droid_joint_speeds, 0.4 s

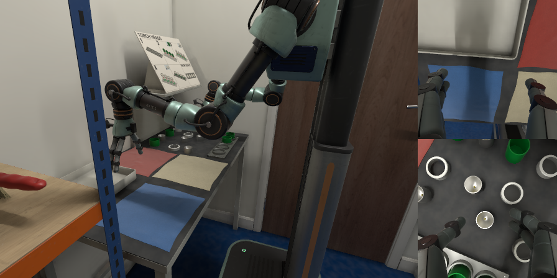R joints 1 28 98 35 -79 69, 499 -353 846, 32 13 -94, 42 -91 2, 74, tips 0 -46 145, 12 45 146, -12 45 147. L joints 25 0 82 0 -106 90, 544 237 875, 0 0 -100, 0 -100 0, 126, tips 0 75 145, 12 -74 147, -12 -74 147. Torso joints 780. Base. Camera 58 830 1216, 29 -89 -34, -95 -32 3

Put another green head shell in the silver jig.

[0.02, -0.16, -0.14, -0.27, 0.48, 0.42, 0.41, 0.000, 0.000, 0.000, 0.000, 0.000, 0.000, 0.000, 0.000, 0.000, 0.00, 0.00, 0.00, 0.00, 0.00, 0.00, 0.00, 0.000, 0.000, 0.000, 0.000, 0.000, 0.000, 0.000, 0.000, 0.000, 0.000, 0.000, 0.000, 0.000]
